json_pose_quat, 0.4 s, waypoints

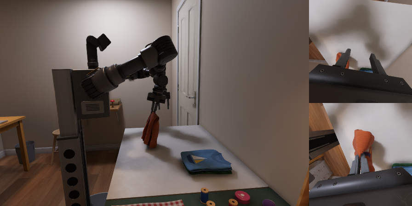R 394 -132 215, -24 4 -97, 96 -17 -24, 5. L 536 96 187, -5 -34 -94, 95 -29 5, 58. Base. Camera 148 -1148 468, 24 95 -18, 97 -25 -2
{"right": {"position": [0.394, -0.132, 0.215], "rotation": [0.093, -0.760, -0.639, 0.078], "gripper": 0.005}, "left": {"position": [0.536, 0.096, 0.187], "rotation": [0.123, 0.795, 0.581, -0.123], "gripper": 0.058}, "base": [0.000, 0.000, 0.000]}

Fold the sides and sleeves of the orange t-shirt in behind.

{"right": {"position": [0.419, -0.136, 0.197], "rotation": [0.100, -0.759, -0.638, 0.085]}}
